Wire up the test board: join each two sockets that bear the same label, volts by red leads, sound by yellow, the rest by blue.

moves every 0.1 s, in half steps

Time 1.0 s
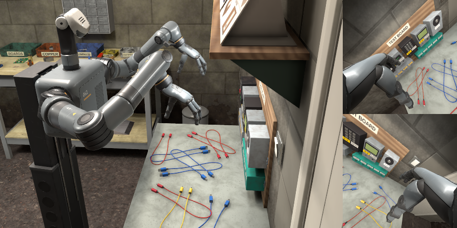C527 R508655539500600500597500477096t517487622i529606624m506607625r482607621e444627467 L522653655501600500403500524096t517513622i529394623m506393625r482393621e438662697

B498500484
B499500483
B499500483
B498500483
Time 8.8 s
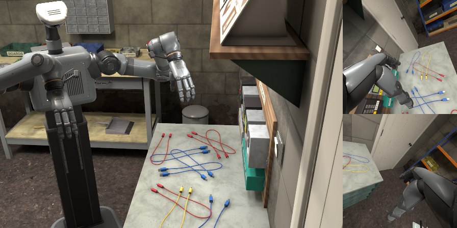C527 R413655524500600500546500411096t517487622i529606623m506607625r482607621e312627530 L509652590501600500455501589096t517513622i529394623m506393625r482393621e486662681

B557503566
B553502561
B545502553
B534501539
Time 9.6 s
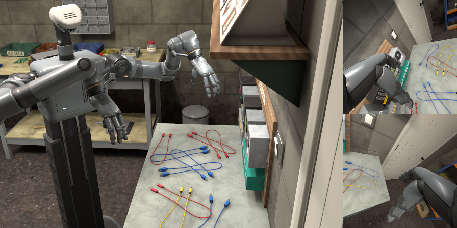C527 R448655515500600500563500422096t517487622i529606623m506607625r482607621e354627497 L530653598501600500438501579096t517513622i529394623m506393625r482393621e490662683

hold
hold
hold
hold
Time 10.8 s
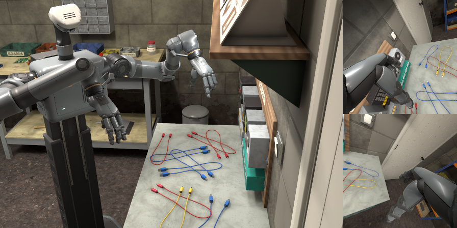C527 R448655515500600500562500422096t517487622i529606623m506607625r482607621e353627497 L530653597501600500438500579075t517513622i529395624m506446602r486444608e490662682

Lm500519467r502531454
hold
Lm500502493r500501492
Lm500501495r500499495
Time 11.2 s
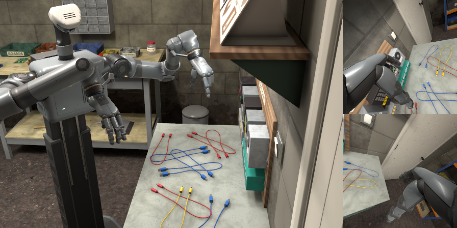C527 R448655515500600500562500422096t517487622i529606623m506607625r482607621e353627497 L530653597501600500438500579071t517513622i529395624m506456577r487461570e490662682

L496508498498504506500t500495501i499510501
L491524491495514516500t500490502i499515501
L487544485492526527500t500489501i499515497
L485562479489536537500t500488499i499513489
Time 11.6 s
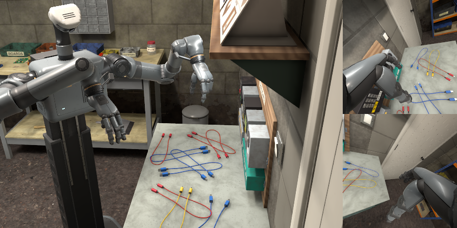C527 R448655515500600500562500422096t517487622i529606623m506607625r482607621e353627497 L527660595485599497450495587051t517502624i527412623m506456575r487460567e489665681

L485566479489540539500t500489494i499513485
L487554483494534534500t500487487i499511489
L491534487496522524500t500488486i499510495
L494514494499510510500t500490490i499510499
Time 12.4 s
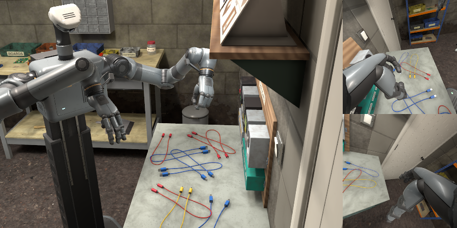C527 R448655515500600500562500422096t517487622i529606623m506607625r482607621e353627497 L524670592463593499473490596015t517476608i526433609m506456575r487460567e490670676

Lt500501500i500503500m500500499r500500499
Lt500499500m500500501
L498500500t500497501m500500501r500500501
R498504500 L498504500t500497500i500501500
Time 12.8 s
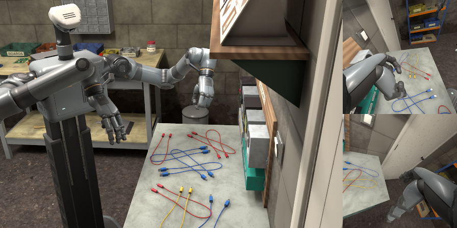C527 R448655515500600500562500422096t517487622i529606623m506607625r482607621e353627497 L524670591463593499473490596011t518474608i525436609m506456575r487460566e490670676

R500512500e500512500 L500512500t500493498i499507497m500500498r500500499e500512502
R500522500e500524500 L500522500t500499500i500499500m500500501r500500501e500524500
R500532500e500534500 L500532500m500500501r500500501e500534500
R500542500e500540500 L500542500m500500501r500500501e498540502
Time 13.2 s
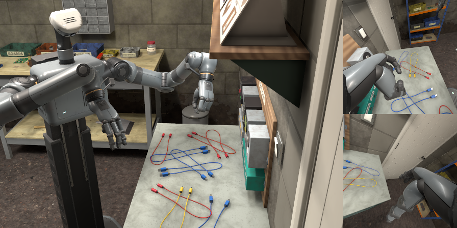C527 R448661515500600500562500422096t517487622i529606623m506607625r482607621e353632497 L524676592463593499473490596008t518471608i525436609m506456575r487460567e490675676

R500552500e498546500 L500552500e496546502
R500548500e498544500 L500548500e498544502
R500542500e500542500 L500542500e500542500
R500540500e500540500 L500538500e500542500
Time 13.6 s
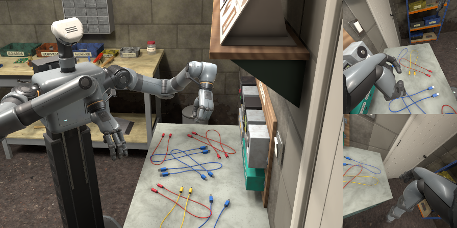C527 R448671515500600500562500422096t517487622i529606623m506607625r482607621e353642497 L524685592463593499473490596009t518472608i526435609m506456575r487460567e489685677

R500540500e500540500 L500540500e500542500
R500540500e500542500 L500542500e500542500
R500542500e500542500 L500542500e500542500
R498544500e500544500 L500542500e500542500
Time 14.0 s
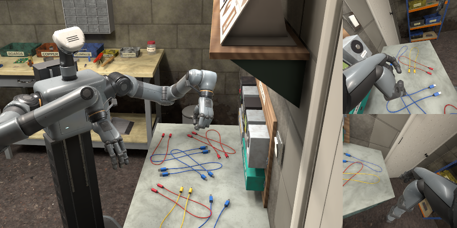C527 R448680515500600500562500422096t517487622i529606623m506607625r482607621e353651497 L524694592463593499473490596009t518472608i526435609m506456575r487460567e489694677

R498540500e500542500 L500538500e500540500
R500538500e500538500 L498538500e500540500
R500540500e500538500 L498540500e500540500
R500540500e500540500 L500542500e500540500
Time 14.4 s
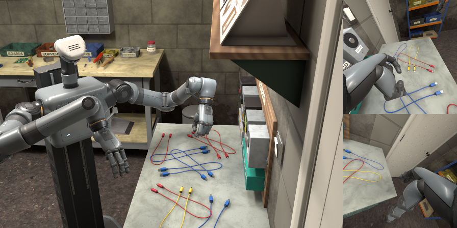C527 R448689515500600500562500422096t517487622i529606623m506607625r482607621e353660497 L524703592463593499473490596009t518472608i526435609m506456575r487460567e489703677

R500538500e500540500 L500540500e500540500
R500538500e500540500 L500538500e500540500
R500538500e500540500 L500538500e500540500
R500540500e500540500 L500538500e500540500
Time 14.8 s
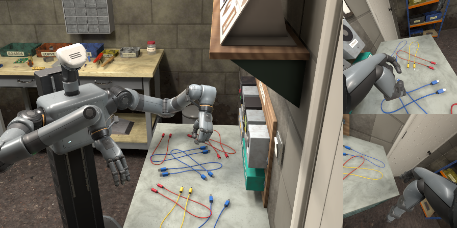C527 R448698515500600500562500422096t517487622i529606623m506607625r482607621e353669497 L524712592463593499473490596009t518472608i526435609m506456575r487460567e489712677

R500538500e500538500 L500536500e500538500
R500534500e500536500 L500534500e502536500
R498526500e502536500 L500526500e504534498
R498516500e502524500 L500516500e504524498
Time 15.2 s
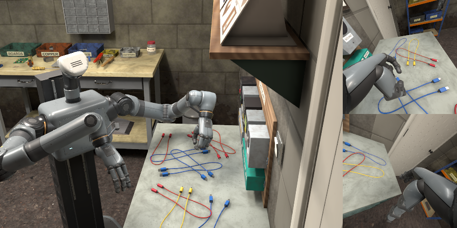C527 R448705515500600500562500422096t517487622i529606623m506607625r482607621e353677497 L524720591463593499473490596009t518472608i526435609m506456575r487460567e490720676

hold
hold
hold
hold
hold
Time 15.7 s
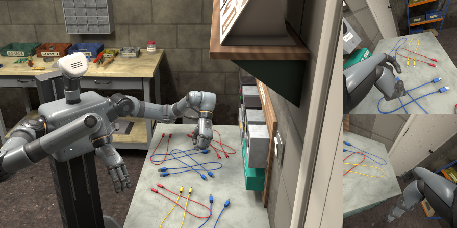C527 R448706515500600500562500422096t517487622i529606623m506607625r482607621e353678497 L524720591463593499473490596009t518472608i526435609m506456575r487460567e490721676

B500500498
B500500489
B500500474
L498500498 B500500458
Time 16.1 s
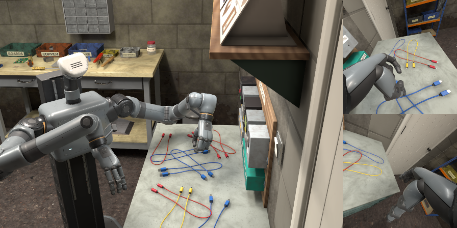C527 R443706512500600500559500419096t517487622i529606623m506607625r482607621e349678498 L523720585463593500477490597009t518472608i526435609m506456575r487460567e492721673

B500500445
R496500498 L496498496 B500500436
R496500500 B500500431
R498500500 L498500500 B500500429
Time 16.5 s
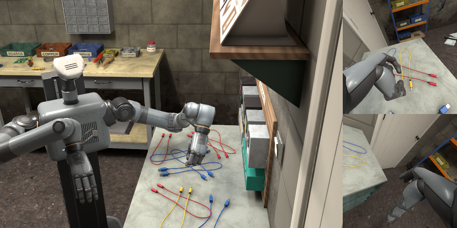C527 R420706501500600500542500409096t517487622i529606623m506607625r482607621e327678506 L513720557464593508496490599009t518472608i526435609m506456575r487460567e499721651

B499500431
B499500436
B500500445
B500500457
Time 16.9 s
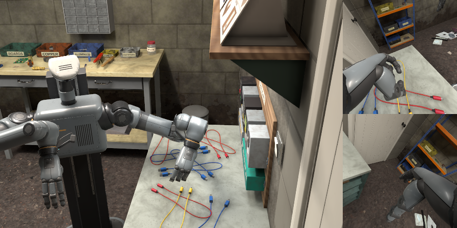C527 R397706496500600500524500403096t517487622i529606623m506607625r482607621e305678518 L498720534466593514515490598009t518472608i526435609m506456575r487460567e503721627

B499500472
R504500502 L504500502 B499500488
L504500504
hold
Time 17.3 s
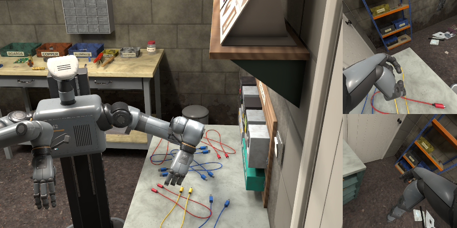C527 R393706496500600500521500402096t517487622i529606623m506607625r482607621e300678522 L496720530467593516518490598009t518472608i526435609m506456575r487460567e503721621

hold
L500500500
R500500500
hold
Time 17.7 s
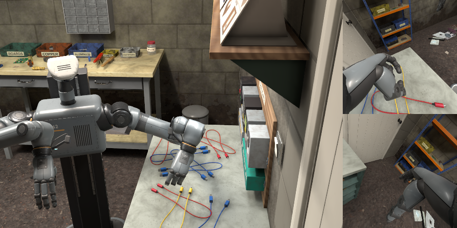C527 R394706495500600500521500402096t517487622i529606623m506607625r482607621e301678522 L496720530467593516518490598009t518472608i526435609m506456575r487460567e503721622

hold
hold
hold
L494516498505512508500
L490536493511526519500
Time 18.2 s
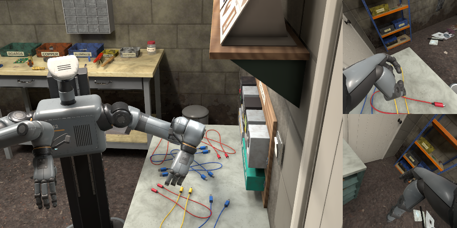C527 R394706496500600500521500402096t517487622i529606623m506607625r482607621e301678522 L495721530465592518522489597009t518472608i526435609m506456575r487460567e503721621

L489554489516542525500e509488459
L489562487520554528500e518464447
L495560490520560526500e521448433
L504550496519562519500e514450421
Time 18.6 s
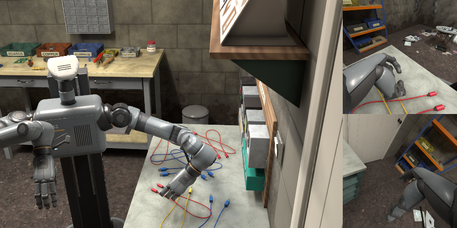C527 R394706495500600500521500402096t517487622i529606623m506607625r482607621e301678522 L493734529461580546559484579009t518472608i526435609m506456575r487460567e506714609

L520536503511564509500e506456418
L535524509504566502500e501452426
L553516516492566497500e508428446
L569510523480564497500e510420471
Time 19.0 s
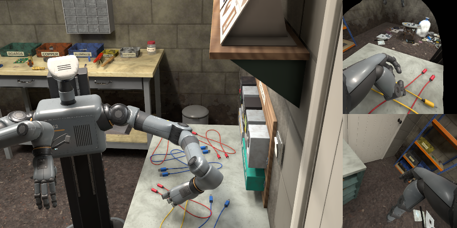C527 R394706495500600500521500402096t517487622i529606623m506607625r482607621e301678522 L502739531485577563590484541009t518472608i526435609m506456575r487460567e507702593

L586506532470558498500e510430495
L598506533464552499500e507452511
L605512522468538500500e502470494
L604522508478524500500e492476467
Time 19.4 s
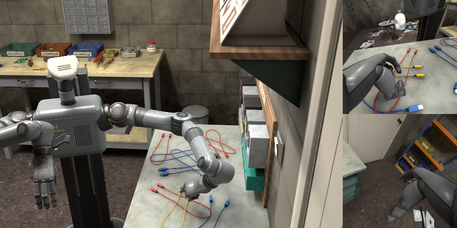C527 R394706496500600500521500402096t517487622i529606623m506607625r482607621e301678522 L523741537506589545599489509009t518472608i526435609m506456575r487460567e509691592

L585528496490512501500e484490441
L561530492e477496436
L531520494e483502459
hold
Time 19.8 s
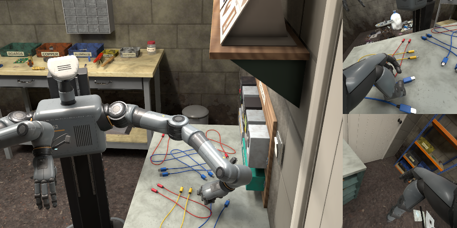C527 R394706495500600500521500402096t517487622i529606623m506607625r482607621e301678522 L537746536507591540599490505009t518472608i526435609m506456575r487460567e505689581

hold
hold
hold
L500504500
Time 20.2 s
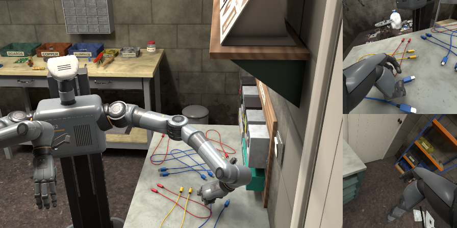C527 R394706495500600500521500402096t517487622i529606623m506607625r482607621e301678522 L537747536508591540599490505009t518472608i526435609m506456575r487460567e505689581

L500508504500498500500
L500510506
L499510508500498500500
L500508506498496500500
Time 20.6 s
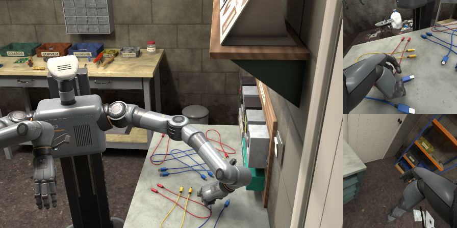C527 R394706496500600500521500402096t517487622i529606623m506607625r482607621e301678522 L537749537507591540599490506009t518472608i526435609m506456575r487460567e505690582

L502508506
L500510506500498500500
L500510506500498500500
L500508506500496500500
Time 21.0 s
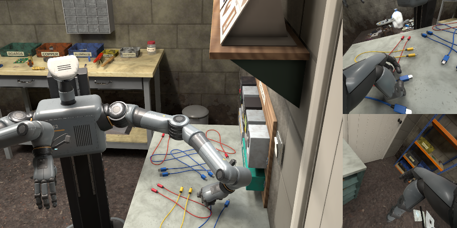C527 R394706495500600500521500402096t517487622i529606623m506607625r482607621e301678522 L537751538507591540599489508009t518472608i526435609m506456575r487460567e506691584

L500508506
L500510504
L500510502
L500510500
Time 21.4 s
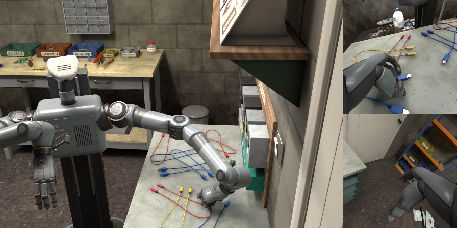C527 R394706495500600500521500402096t517487622i529606623m506607625r482607621e301678522 L537753539506591540599490509009t518472608i526435609m506456575r487460567e506691585

L500508500
L500508500
L500508500
L500510500
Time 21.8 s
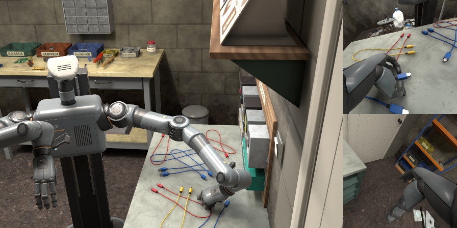C527 R394706495500600500521500402096t517487622i529606623m506607625r482607621e301678522 L538755539506591540599489509009t518472608i526435609m506456575r487460567e506692584

L500510500
L500500500
Li500500501
hold
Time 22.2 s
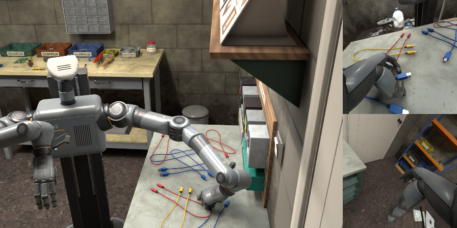C527 R394706495500600500521500402096t517487622i529606623m506607625r482607621e301678522 L538755539506591540599490509009t518472608i526435609m506456575r487460567e506692584

hold
hold
hold
Lt500495500i500505500
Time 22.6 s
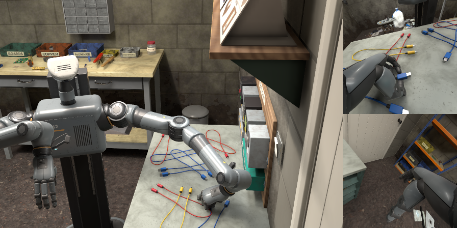C527 R393706495500600500521500402096t517487622i529606623m506607625r482607621e301678522 L538755539506591540599490509009t518472608i526436609m506456575r487460567e506692584

hold
Li500505500
Li499505500
L500500500t500501499i500503499
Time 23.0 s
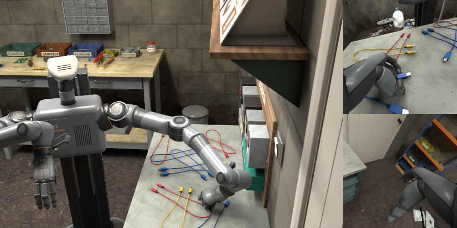C527 R394706495500600500521500402096t517487622i529606623m506607625r482607621e301678522 L538755539506591540599489509002t518468608i525442610m506456575r487460567e506692584

Lt500492496i499510494m500500497r500500498
Lt502484492i499516490r500500497
Lt502487494i499513492m500500497r500500497
Lt501491497i499509495m500500497r500500497
